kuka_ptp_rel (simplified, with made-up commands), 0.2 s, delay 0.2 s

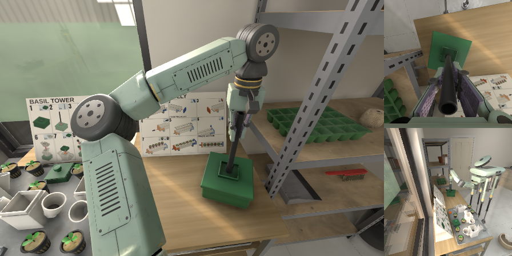R joints -15 111 64 101 63 109 106, 556 -279 1071, 0 -1 -100, 36 93 -1, 18. Torso joints 619. Base. Head -18 36. Camera 239 -28 1364, 77 -25 -59, -31 -95 0

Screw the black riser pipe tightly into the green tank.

PTP_REL {A1 -0.09, A2 -0.08, A3 -0.08, A4 0.06, A5 0.03, A6 0.09, A7 0.20}
GRIP(30.0)
